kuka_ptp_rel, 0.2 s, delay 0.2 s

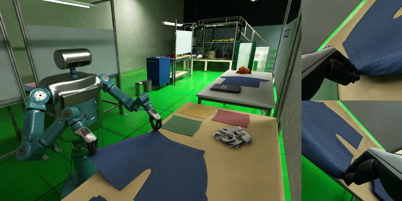R joints 41 32 -24 129 27 -107 39, 487 -216 914, 0 -1 -100, 100 -1 0, 0, tips 16 37 125, 22 52 126, 6 50 125. L joints 49 22 -26 99 21 -90 26, 604 208 876, 0 0 -100, -100 2 0, 1, tips 16 -36 125, 22 -52 126, 5 -52 125. Torso joints 247. Base. Camera 1130 -619 1435, -53 78 -34, 83 55 -3

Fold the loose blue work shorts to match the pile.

R: PTP_REL {A1 4.05, A2 2.33, A3 -1.49, A4 2.40, A5 4.77, A6 -2.68, A7 4.27}
L: PTP_REL {A1 -1.23, A2 0.95, A3 0.70, A4 4.72, A5 0.54, A6 -3.10, A7 1.15}
L: GRIP(0.0)
